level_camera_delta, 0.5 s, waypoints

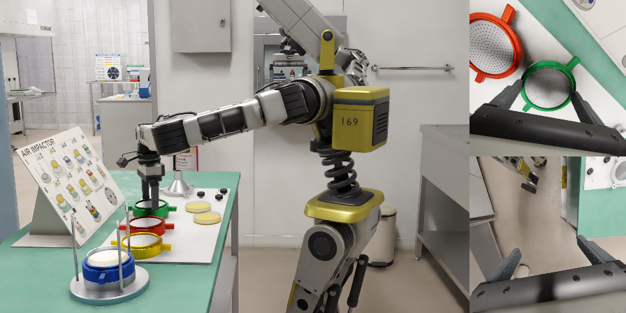R 199 124 1818, 0 100 0, -100 0 -7, 110. L -259 437 1393, 0 100 0, -42 0 91, 95. Base. Camera 496, 0 21 98, 100 1 0

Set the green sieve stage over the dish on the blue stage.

R500500499500500500500 L497417434500526500491 B500500500
